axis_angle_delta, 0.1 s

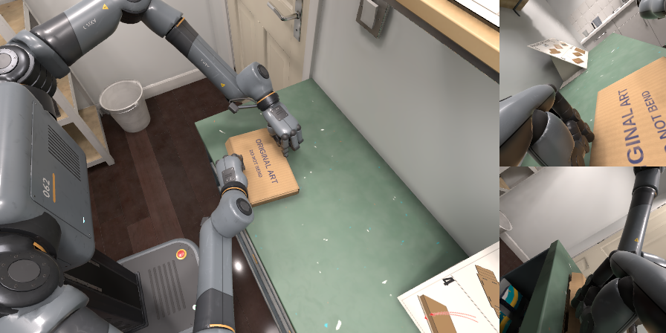R 450 47 28, 38 43 -82, -2 89 46, 0, tips 24 44 81, 24 48 124, 6 44 75, -13 40 67. L 606 43 40, 10 -30 -95, -26 91 -32, 0, tips 23 -43 81, 24 -48 124, 6 -44 75, -13 -40 67. Base. Camera 368 -411 756, 14 53 -84, 93 -36 -6

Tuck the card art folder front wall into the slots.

right position: 1.4 -0.2 -1.1; rotation: -0.33 -0.92 -0.19 2.6; thumb: 0.0 0.0 0.0; index: 0.0 -0.2 0.0; middle: 0.0 0.0 0.0; ring: 0.0 0.0 0.0
left position: 0.2 0.0 -0.9; rotation: 0.53 0.79 -0.30 0.5; thumb: 0.0 -0.1 0.0; index: 0.0 0.0 0.0; middle: 0.0 0.0 0.0; ring: 0.0 0.0 0.1
base: 0.0 0.0 0.0
